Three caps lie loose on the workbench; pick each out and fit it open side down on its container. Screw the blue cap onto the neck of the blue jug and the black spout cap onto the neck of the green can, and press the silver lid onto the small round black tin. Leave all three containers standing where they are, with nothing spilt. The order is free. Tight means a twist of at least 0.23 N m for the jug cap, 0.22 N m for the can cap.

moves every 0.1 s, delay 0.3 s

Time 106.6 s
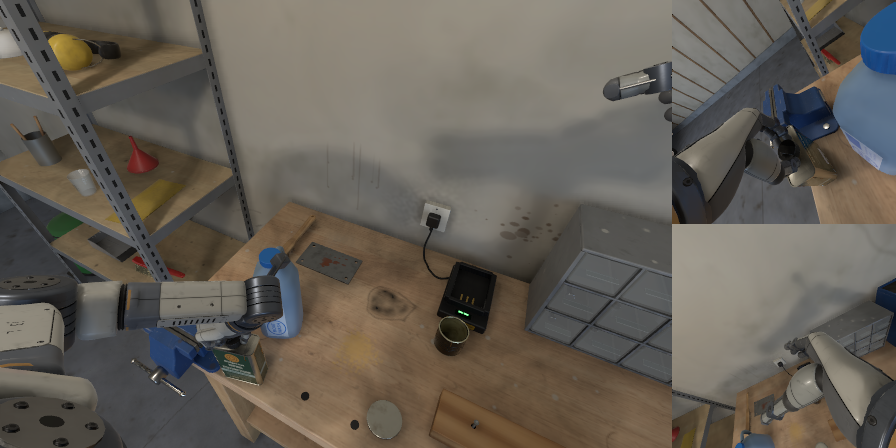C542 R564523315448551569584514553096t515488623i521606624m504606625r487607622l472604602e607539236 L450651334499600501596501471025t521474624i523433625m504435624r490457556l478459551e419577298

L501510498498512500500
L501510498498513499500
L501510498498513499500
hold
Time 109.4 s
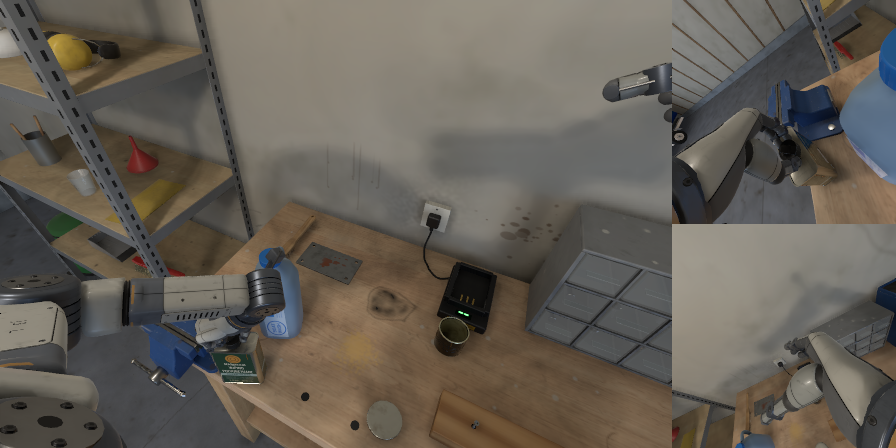C542 R564523315448551569584514553096t515488623i521606624m504606625r487607622l472604602e607539235 L449651333500600500598500481025t523474624i524433626m505436624r490457556l478459551e420577298

Lt499502500i500499500m500498500
Lt499503500i500497500m499496500
Lt498506500i500494500m500493501r500501501l500500501
Lt495514500i500486499m501483501r500502504l500500503
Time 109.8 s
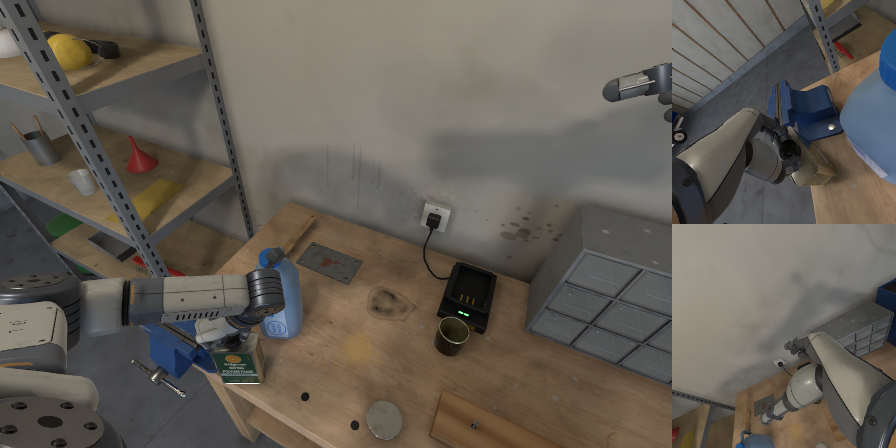C542 R564523315448551569584514553096t515488623i521606624m504606625r487607622l472604602e607539235 L449651333500600500598500481028t524476624i524431626m505435624r490457556l478459551e420577298

Lt494511500i500489499r500501503l500501503
Lt494506500m501492500r500502506l501502505
Li500499500m501499500r500500504l500501503
Lr500500504l500500503
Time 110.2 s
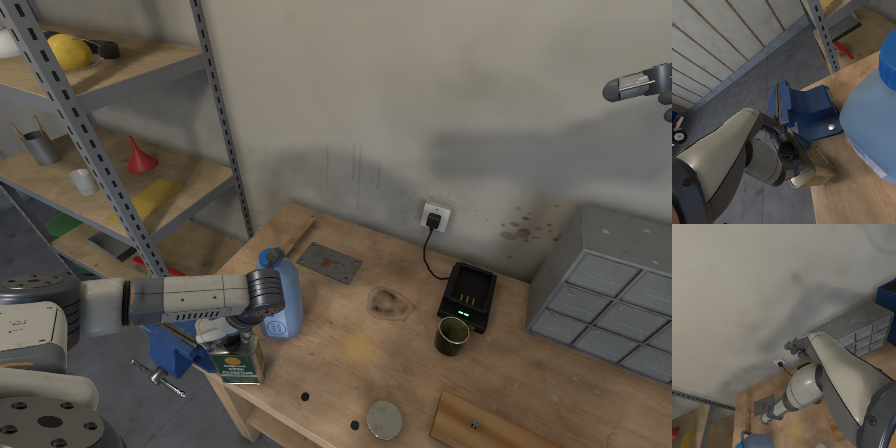C542 R564523315448551569584514553096t515488623i521606624m504606625r487607622l472604602e607539235 L449651333500600500598500481048t520485624i524422626m505423625r490458558l478459553e420577298

Lt499499500r500500502l500500502
Lr500500502
Lr500500502l501500501
Lr500500502l501500501
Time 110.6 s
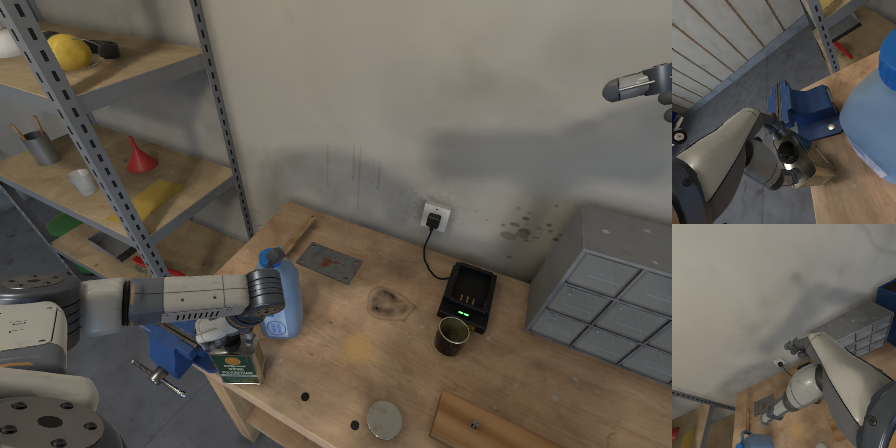C542 R564523315448551569584514553096t515488623i521606624m504606625r487607622l472604602e607539235 L449651333500600500598500481055t516488624i524418625m506419625r490459564l478460557e420577298

L500499500r500501501
L500495500l500501501
L501490501
L503484501501502500500
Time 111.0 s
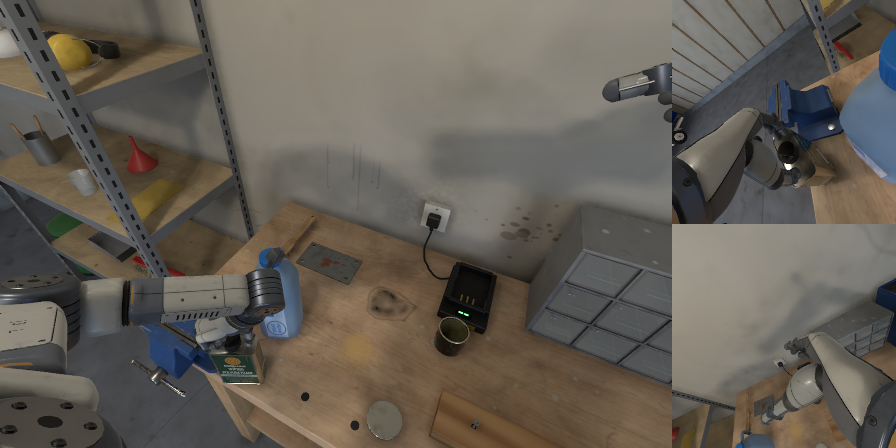C542 R564523315448551569584514553096t515488623i521606624m504606625r487607622l472604602e607539235 L449651333500600500598500481054t515488624i524418625m506419625r490459566l479460559e420577298

L507480502503504500500t500508500i500492500m500492500
L514478502506507499500t500517500i500486500m500483500
L521479503510511499500i500486500
L527483503513515499500i500491500
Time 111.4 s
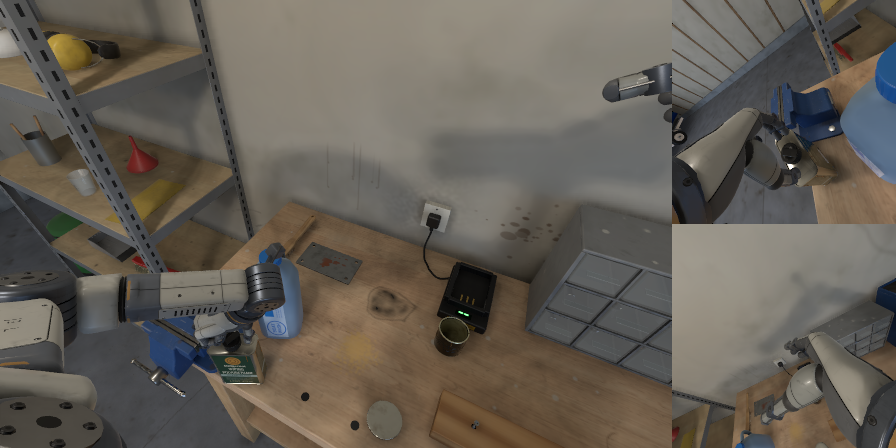C542 R564523315448551569584514553096t515488623i521606624m504606625r487607622l472604602e607539235 L450645333500600501598500479055t515488624i524418625m506418625r490460566l478461560e419575298

L531488503514517499500
L534489503516519498500
L534489502516520498500
L535489500515520498500
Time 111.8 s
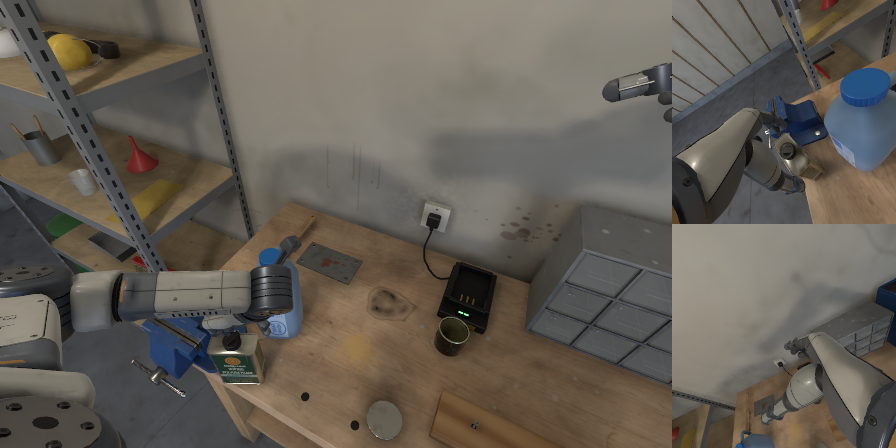C542 R564523315448551569584514553096t515488623i521606624m504606625r487607622l472604602e607539235 L460637335503599517592504462087t515504624i524402625m506402625r490460566l478461560e420576299

L535489499514520497500e507505503
L537489499513522497500e507503504
L538489498511523499500
L539489495509524500500
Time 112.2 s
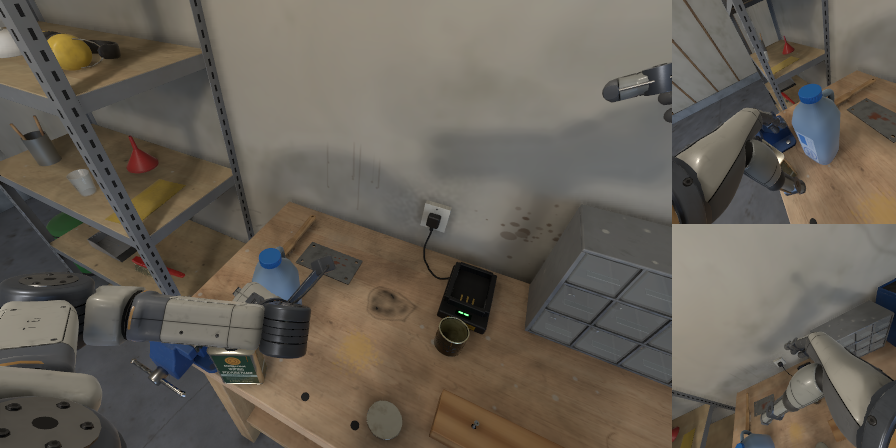C542 R564523315448551569584514553096t515488623i521606624m504606625r487607622l472604602e607539235 L476632337513592537578513439088t515505624i524402625m506402625r490460566l478461560e423579300

L540490493507525501500
L540492490505525502500
L540494487505525502500e510502505
L538498483505524503500e511502506
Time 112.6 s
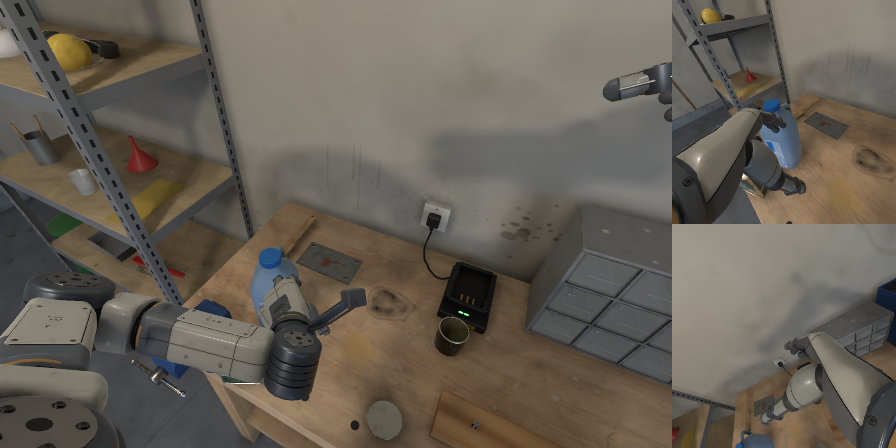C542 R564523315448551569584514553096t515488623i521606624m504606625r487607622l472604602e607539235 L495626335530585543548525416088t515505624i524402625m506402625r490460566l478461560e427581301

L536502480504523505500
L533506478502522507500
L529508477499520510500
L523511477495517513500
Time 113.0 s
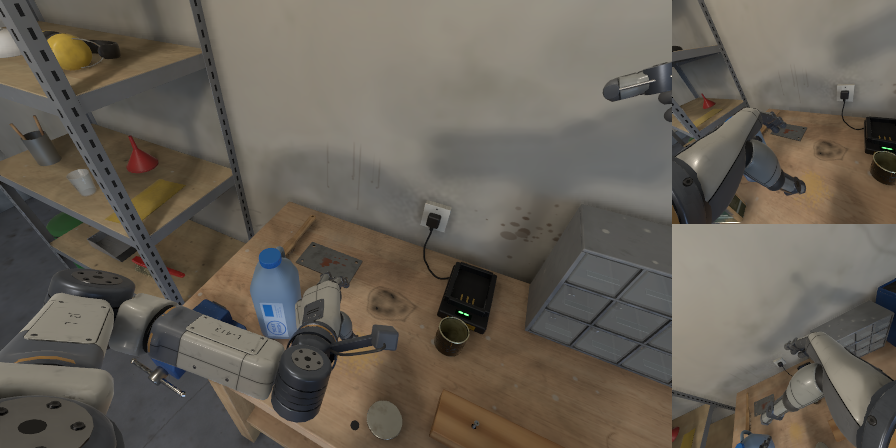C542 R564523315448551569584514553096t515488623i521606624m504606625r487607622l472604602e607539235 L513625327540584536513533407088t515505624i524402625m506402625r490460566l478461560e432583304

L519513479491515516500e522500511
L514514481489512519500e526498512
L510513484489509519500e527499510
L508511486490508517500
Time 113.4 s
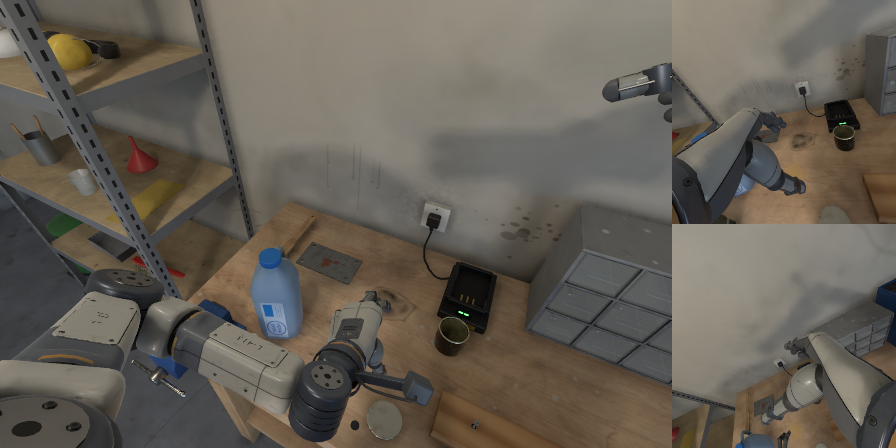C542 R564523315448551569584514553096t515488623i521606624m504606625r487607622l472604602e607539235 L522629318533592522485528405088t515505624i524402625m506402625r490460566l478461560e440584307

L506509489492506515500
L504507492494504510500
L502504495496503506500
hold
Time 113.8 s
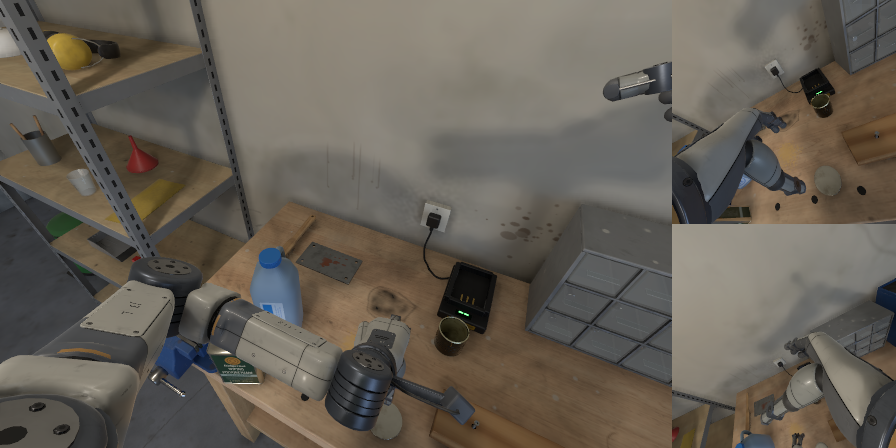C542 R564523315448551569584514553096t515488623i521606624m504606625r487607622l472604602e607539235 L526634311508600505467507406088t515505624i524402625m506402625r490460566l478461560e451584310

L500501500500500501500
hold
L500500500
hold
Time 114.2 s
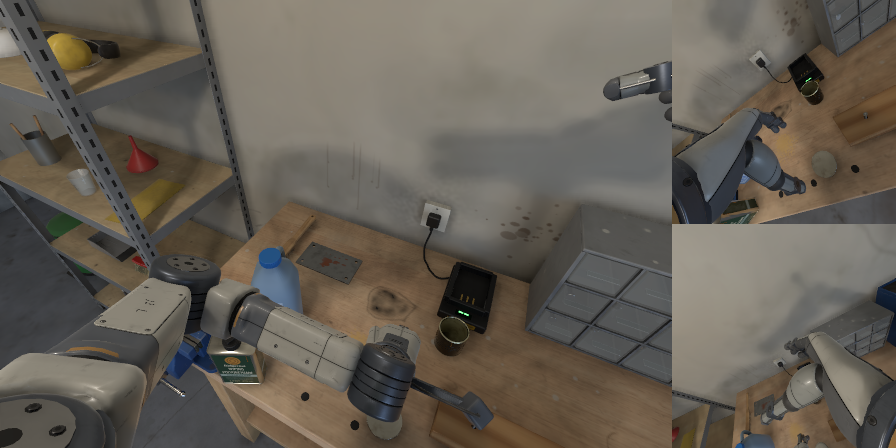C542 R564523315448551569584514553096t515488623i521606624m504606625r487607622l472604602e607539235 L527636309500600500463500407088t515505624i524402625m506402625r490460566l478461560e453584311

Lt500501500i498498500m499509499
Lt500504500i495496500m498529490
Lt500506499i493494499m499548470
Lt500506499i493495498m501542456
hold
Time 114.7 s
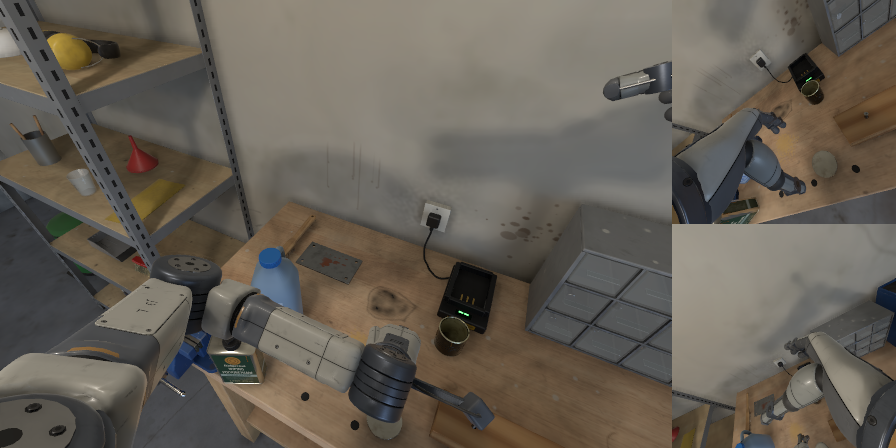C542 R564523315448551569584514553096t515488623i521606624m504606625r487607622l472604602e607539235 L527636309500600500464500407085t515507624i522399625m505414623r490460566l478461560e453584311

hold
Lm500502493
Lm500501495
hold
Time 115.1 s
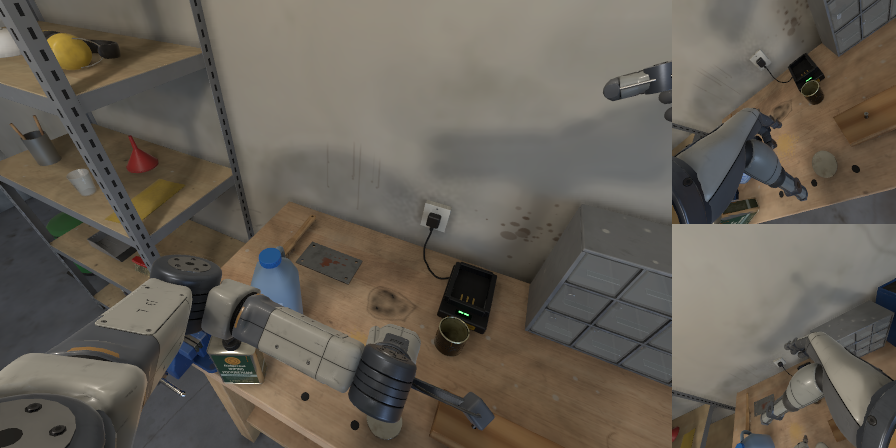C542 R564523315448551569584514553096t515488623i521606624m504606625r487607622l472604602e607539235 L527636309500600500464500407071t515512623i515396624m506456579r490460566l478461560e453584311

Lm500500498
R500501500
R500503500
R500505500e500505500 Le500502502
R500508500e500509501 Le500505503
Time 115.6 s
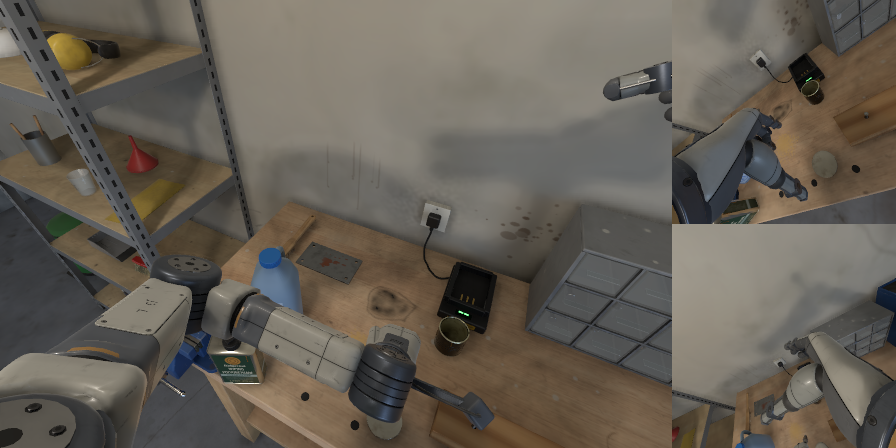C542 R564523315448551569584514553096t515488623i521606624m504606625r487607622l472604602e607539235 L527636309500600500464500407071t515512623i515396624m506457575r490460566l478461560e453584311

R500510500e500511501 L500499501e500507503
R500512500e500513500 Le501508503
R500515500e500515500 L500499500e501509504
R500517500e500517500 Le502511504
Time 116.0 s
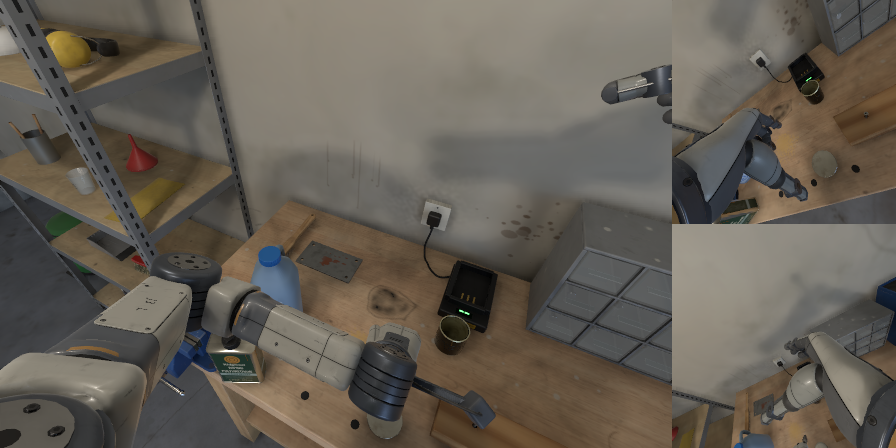C542 R564523315448551569584514553096t515488623i521606624m504606625r487607622l472604602e607540235 L527633309500600500464500407071t515512623i515396624m506457575r490460566l478461560e454583312

R500518500e500518500 Le502512504
R500519500e500519500 Le503512504
R500520500e500520500 Le503511504
R500521500e501520499 Le503511504
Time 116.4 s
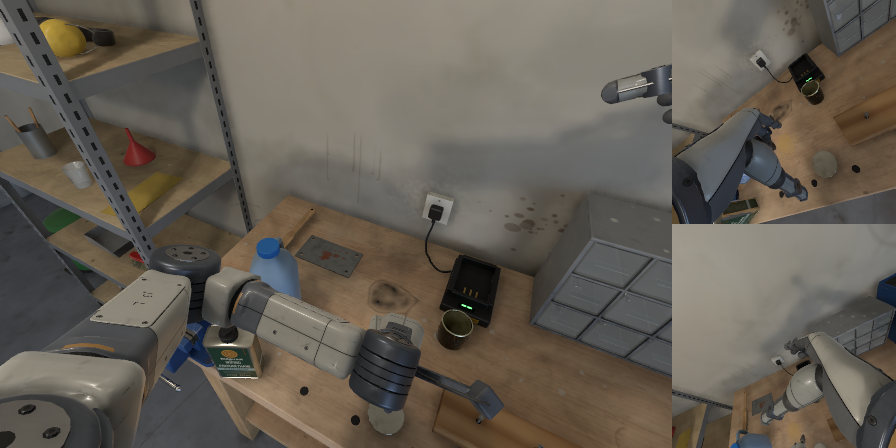C542 R564523315448551569584514553096t515488623i521606624m504606625r487607622l472604602e607540235 L526625309500600500464500407071t515512623i515396624m506457575r490460566l478461560e454580313

R500522500e501520499 Le504512504
R500521500e500520499 Le504512504
R500520500e500520500 Le504511504
R500520500e500520500 Le504511504
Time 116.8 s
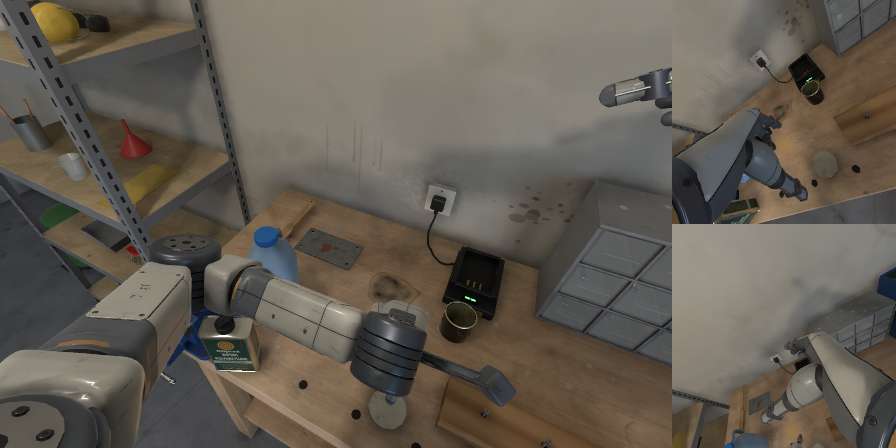C542 R564524315448551569584514553096t515488623i521606624m504606625r487607622l472604602e607541235 L526618309500600500464500407071t515512623i515396624m506457575r490460566l478461560e456578315

R500519500e500519500 L501500501e505511504
R500517500e500518500 Le505511504
R500516500e499518501 Le505512504
R500514500e499516502 L500500500e505511503
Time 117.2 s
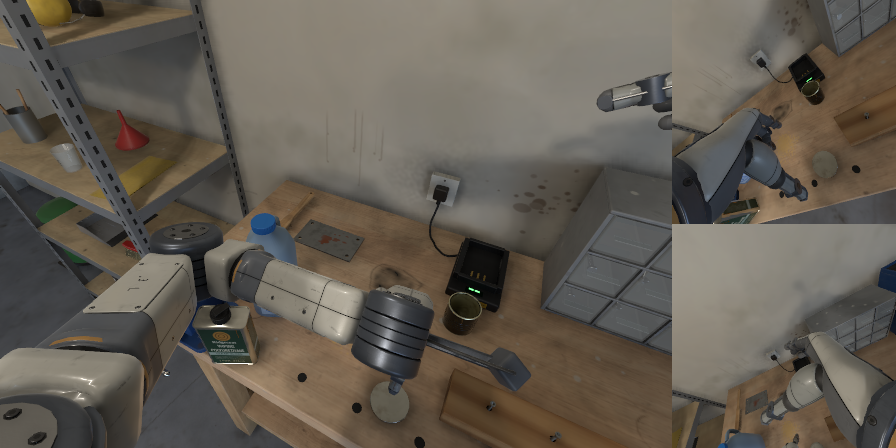C542 R564525315448551569584514553096t515488623i521606624m504606625r487607622l472604602e607542235 L526610309500600500464500407071t515512623i515396624m506457575r490460566l478461560e457575317

R500511500e499513501 Le504508502
R500509500e500510500 L500501500e503505502
R500508500e500508500 Le502504501
R500505500
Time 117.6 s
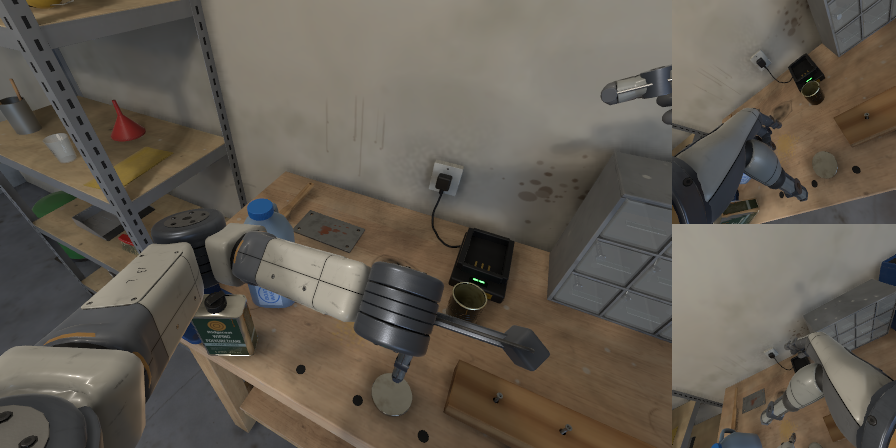C542 R564523315448551569584514553096t515488623i521606624m504606625r487607622l472604602e607540235 L526601309500600500464500407071t515512623i515396624m506457575r490460566l478461560e460570318

hold
hold
hold
hold
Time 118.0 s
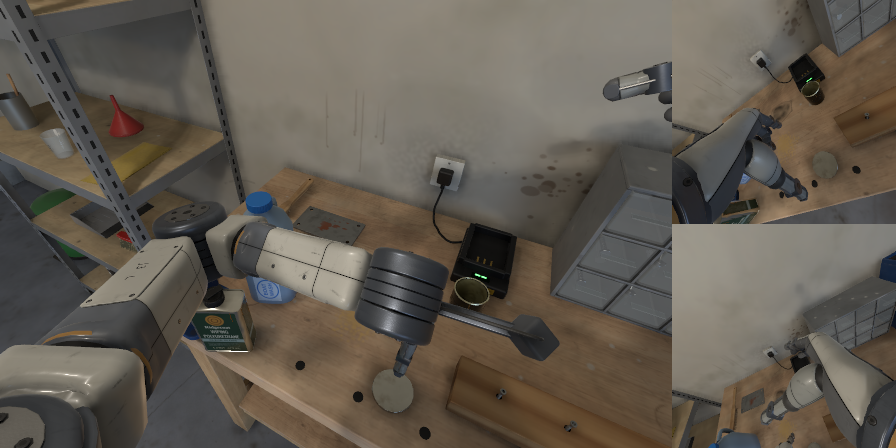C542 R564523315448551569584514553096t515488623i521606624m504606625r487607622l472604602e607540235 L526599309500600500464500407071t515512623i515396624m506457575r490460566l478461560e460569318

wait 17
L500507500t500495501i500502501e498498501
L500517500t500491501i500505501e494496502
L500529500i500505501e493496501
L500539500t500496501e493505498
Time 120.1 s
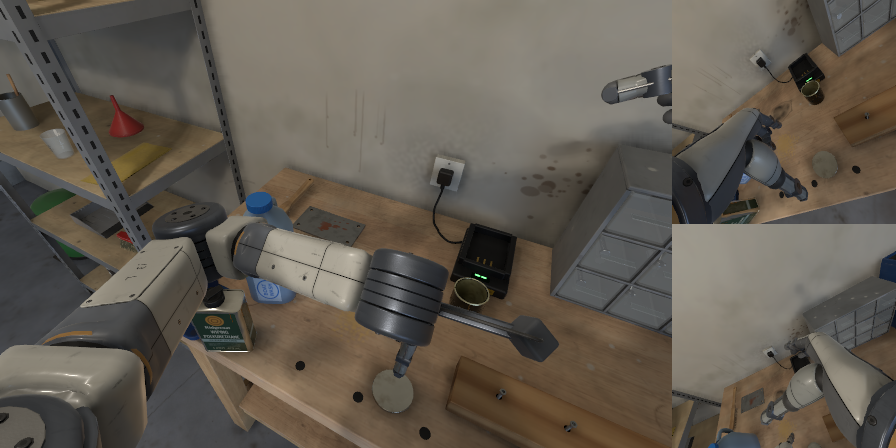C542 R564523315448551569584514553096t515488623i521606624m504606625r487607622l472604602e607540235 L526600309500600500463500407070t515511623i515397625m506457575r490460566l478461560e460569318

L500545499t500491501i500508501m500500498r500500499l501500499e492516495
L500548499t499500500i500501500m500500499r500500501l501500500e494521492
L500547499e495522491
L500543499m500500501r500500501e496522490
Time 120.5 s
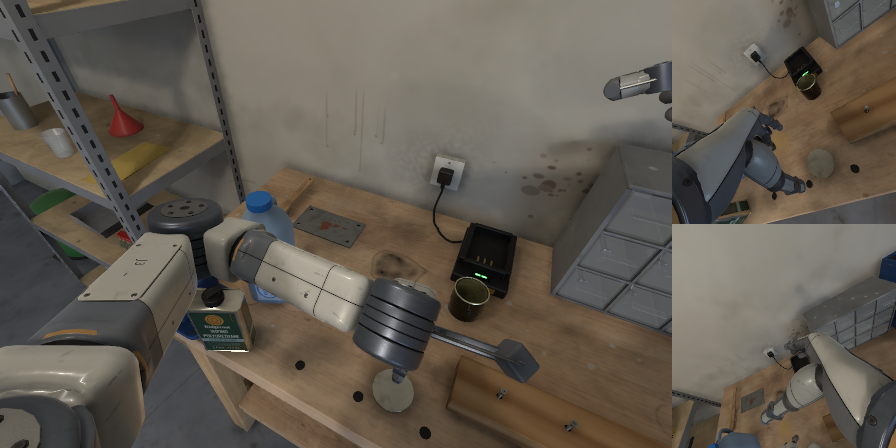C542 R564523315448551569584514553096t515488623i521606624m504606625r487607622l472604602e607539235 L527616309500600500463500407057t515502625i515403626m506457574r490460566l479461559e457571318

L500533499t500502500e497518491
L500521500
L500510500
hold
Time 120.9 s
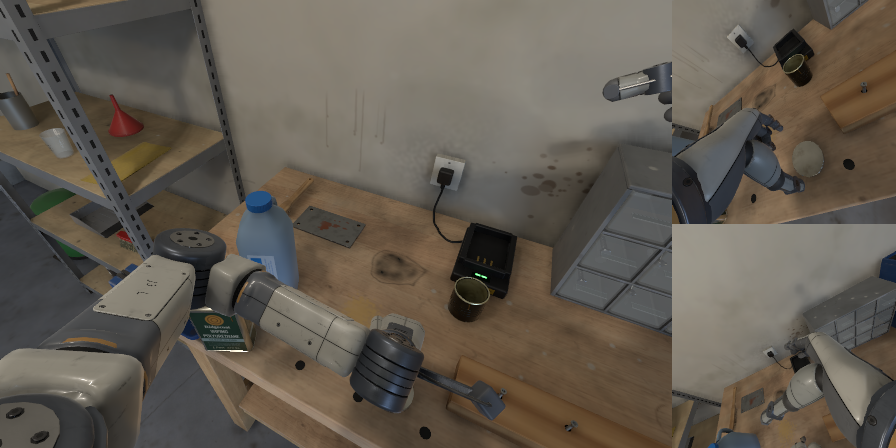C542 R564523315448551569584514553096t515488623i521606624m504606625r487607622l472604602e607539235 L527634308500600500464500407059t515504624i515403626m506457574r490460566l479461560e455580314

hold
hold
hold
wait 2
L500503500
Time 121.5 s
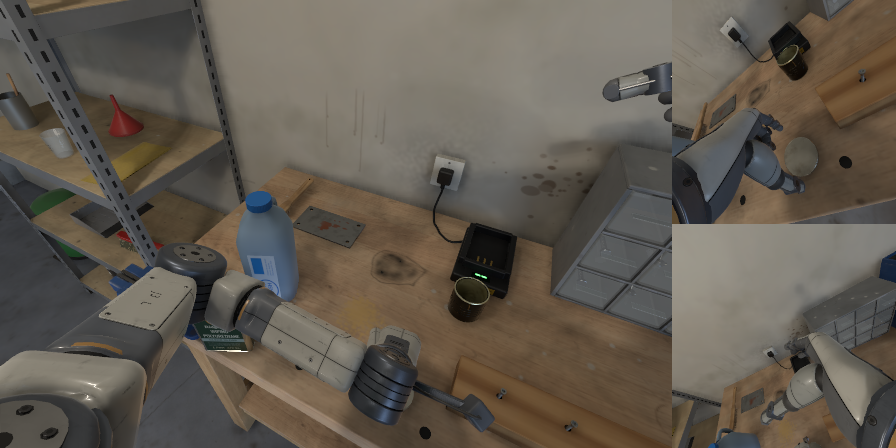C542 R564523315448551569584514553096t515488623i521606624m504606625r487607622l472604602e607540235 L527637308500600500463500407059t515504625i515403626m506457574r490460566l479461560e455581313

L500506501
L500510500499500500500
L500512500
L500511500
L500507500
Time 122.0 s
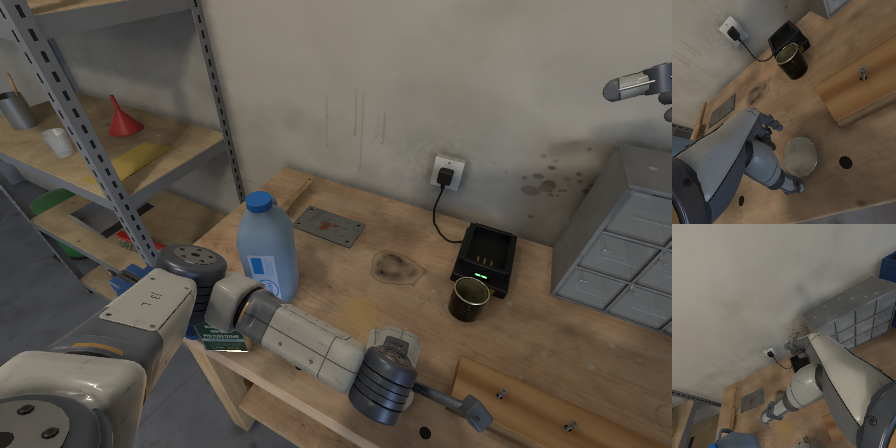C542 R564523315448551569584514553096t515488623i521606624m504606625r487607622l472604602e607540235 L527639309500600499464499407059t515504625i515403626m506457574r490460566l479461560e455582312

L500504500
hold
hold
hold
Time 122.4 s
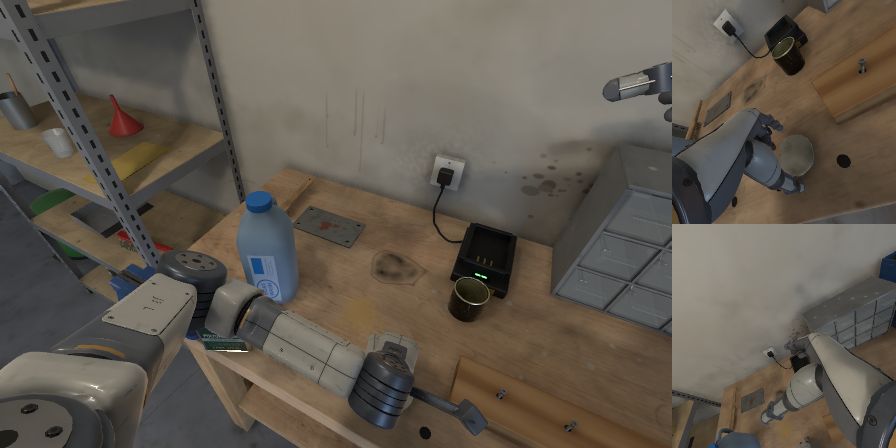C542 R564523315448551569584514553096t515488623i521606624m504606625r487607622l472604602e607540235 L527643309500600499464499407059t515504625i515403626m506457574r490460566l479461560e455584312

L500505500
L499510500
L499511500
L500510500
L501507500
